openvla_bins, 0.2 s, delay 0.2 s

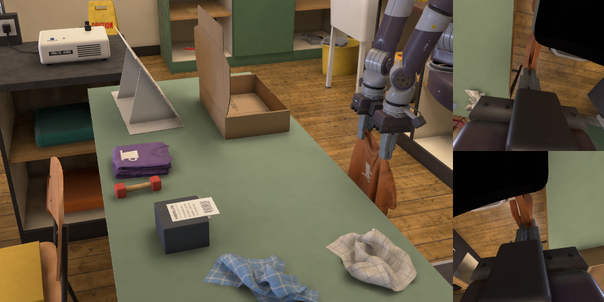R 405 -50 1621, -8 89 45, -96 5 -27, 6. L 437 8 1510, -8 90 44, 96 -5 28, 3. Base. Camera 815, -1 -89 -47

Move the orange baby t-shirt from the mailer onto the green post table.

128 128 128 128 128 128 14 128 128 128 128 128 129 13 150 128 128
